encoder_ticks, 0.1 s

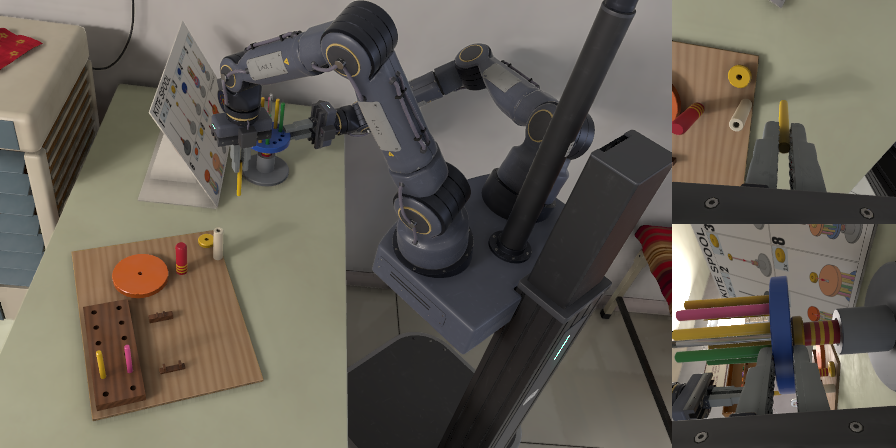R joints 21 91 37 70 52 43 -57, 577 110 110, 19 98 0, 0 0 -100, 14. L joints 14 21 -4 101 -22 55 -21, 432 359 214, -1 0 -100, -27 -96 0, 8. Torso joints 563. Base. Camera -441 1001 1100, 49 -54 -69, -64 -75 14
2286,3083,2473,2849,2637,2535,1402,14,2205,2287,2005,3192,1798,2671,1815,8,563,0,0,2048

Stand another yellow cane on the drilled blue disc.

2287,3083,2474,2849,2637,2536,1402,0,2138,2324,2035,3158,1785,2698,1843,0,563,0,0,2048
